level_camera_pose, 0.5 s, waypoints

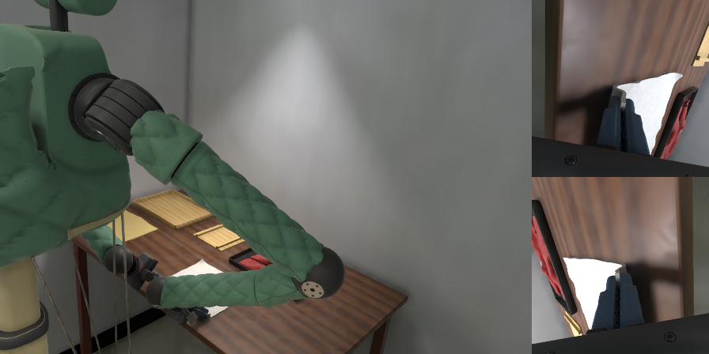R -115 925 1198, 53 67 52, -41 74 -53, 3. L -293 926 1360, 47 67 57, 47 -74 48, 3. Base. Camera 957, 3 35 94, 100 -9 0
R471731550553567552459574447003 L427732590547567557547426548003 B500500500

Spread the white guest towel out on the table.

R470731548553566552459574447000 L425732588547567557547426548002
